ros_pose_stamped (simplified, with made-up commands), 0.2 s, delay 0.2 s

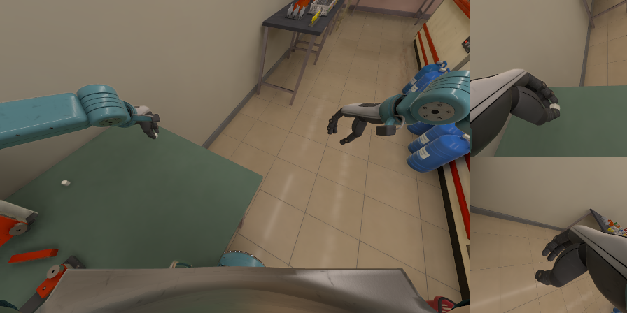R 492 -321 139, 0 0 -100, 95 30 -1, 30, tips 15 24 124, 24 70 125, 7 69 126. L 542 286 97, 1 0 -100, -97 -25 -1, 8, tips 15 -35 124, 25 -58 125, 6 -58 125. Base. Head 0 55. Camera 161 0 500, 57 0 -82, 0 -100 0
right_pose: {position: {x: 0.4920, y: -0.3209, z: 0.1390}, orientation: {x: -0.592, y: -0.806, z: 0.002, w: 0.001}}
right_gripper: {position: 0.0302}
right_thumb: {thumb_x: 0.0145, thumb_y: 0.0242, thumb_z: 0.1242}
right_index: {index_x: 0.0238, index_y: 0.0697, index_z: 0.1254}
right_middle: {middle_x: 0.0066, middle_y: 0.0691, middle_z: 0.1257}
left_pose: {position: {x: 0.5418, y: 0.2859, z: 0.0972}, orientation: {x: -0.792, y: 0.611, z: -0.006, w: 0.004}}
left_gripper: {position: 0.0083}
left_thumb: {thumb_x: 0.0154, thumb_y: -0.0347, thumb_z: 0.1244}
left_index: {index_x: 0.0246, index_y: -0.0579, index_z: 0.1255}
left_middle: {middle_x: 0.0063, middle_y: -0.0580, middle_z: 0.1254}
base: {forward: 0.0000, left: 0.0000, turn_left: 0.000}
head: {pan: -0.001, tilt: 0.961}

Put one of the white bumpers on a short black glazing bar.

right_pose: {position: {x: 0.4920, y: -0.3208, z: 0.1391}, orientation: {x: -0.592, y: -0.806, z: 0.002, w: 0.001}}
right_thumb: {thumb_x: 0.0139, thumb_y: 0.0238, thumb_z: 0.1242}
right_index: {index_x: 0.0238, index_y: 0.0696, index_z: 0.1254}
right_middle: {middle_x: 0.0067, middle_y: 0.0690, middle_z: 0.1258}
left_pose: {position: {x: 0.4622, y: 0.2520, z: 0.1010}, orientation: {x: -0.791, y: 0.612, z: -0.004, w: 0.001}}
left_gripper: {position: 0.0000}
left_thumb: {thumb_x: 0.0164, thumb_y: -0.0474, thumb_z: 0.1204}
left_index: {index_x: 0.0230, index_y: -0.0514, index_z: 0.1233}
left_middle: {middle_x: 0.0060, middle_y: -0.0521, middle_z: 0.1226}
base: {forward: 0.0001, left: -0.0001, turn_left: 0.000}
head: {pan: 0.001, tilt: 0.961}
